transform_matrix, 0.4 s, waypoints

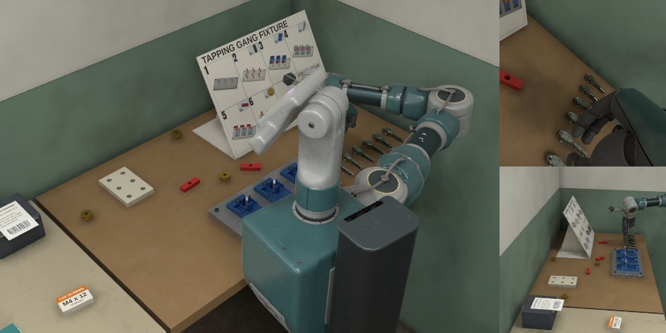R 473 -439 106, -4 -1 -100, 14 -99 1, 17, tips 15 31 124, 23 62 125, 6 62 125, -10 40 66, -22 39 60. Base. Camera -590 589 1159, 64 -45 -62, -58 -82 0
matrix: 0.989 0.140 -0.038 0.473 0.140 -0.990 -0.014 -0.439 -0.039 0.009 -0.999 0.106; gripper: 0.017; thumb: 0.015 0.031 0.124; index: 0.023 0.062 0.125; middle: 0.006 0.062 0.125; ring: -0.010 0.040 0.066; little: -0.022 0.039 0.060
base: 0.000 0.000 0.000

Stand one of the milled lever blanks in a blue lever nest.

matrix: 0.989 0.141 -0.037 0.473 0.140 -0.990 -0.014 -0.438 -0.038 0.009 -0.999 0.107; thumb: 0.015 0.030 0.124; index: 0.024 0.063 0.125; middle: 0.006 0.063 0.125; little: -0.021 0.039 0.060
base: 0.001 -0.026 -0.185
